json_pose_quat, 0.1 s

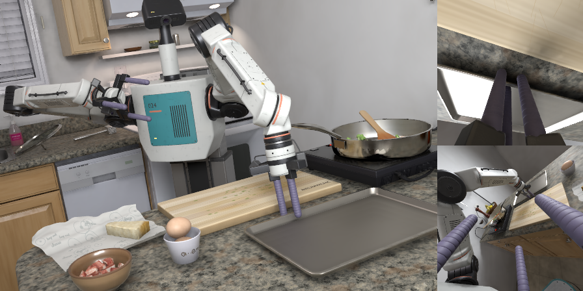R 420 46 279, 29 94 -16, 95 -30 0, 116. L 658 525 16, 13 13 -98, -96 27 -10, 25. Camera 1677 731 424, -92 -33 -21, -31 94 -13
{"right": {"position": [0.420, 0.046, 0.279], "rotation": [0.385, -0.613, -0.450, -0.523], "gripper": 0.116}, "left": {"position": [0.658, 0.525, 0.016], "rotation": [0.092, -0.603, 0.792, 0.010], "gripper": 0.025}}

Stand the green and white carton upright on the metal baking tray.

{"right": {"position": [0.420, 0.045, 0.279]}, "left": {"position": [0.641, 0.501, 0.015], "rotation": [0.087, -0.603, 0.793, 0.009], "gripper": 0.022}}
